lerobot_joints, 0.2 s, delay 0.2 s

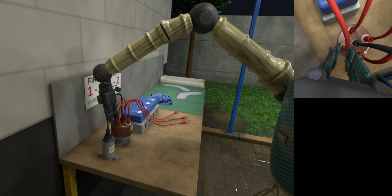R joints 126 -6 2 71 -6 -64 144, 888 -164 139, -14 -14 -98, -71 71 0, 23. Torso joints 587. Camera 598 643 520, 14 -94 -31, -99 -16 5
{"j1.pos": 126.4, "j2.pos": -5.9, "j3.pos": 2.0, "j4.pos": 71.3, "j5.pos": -5.7, "j6.pos": -63.9, "j7.pos": 143.9, "grip.pos": 21, "t1.pos": 586.5}

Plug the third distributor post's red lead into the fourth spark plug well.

{"j1.pos": 126.3, "j2.pos": -6.5, "j3.pos": 2.1, "j4.pos": 68.4, "j5.pos": -5.2, "j6.pos": -66.8, "j7.pos": 143.9, "grip.pos": 21, "t1.pos": 586.6}
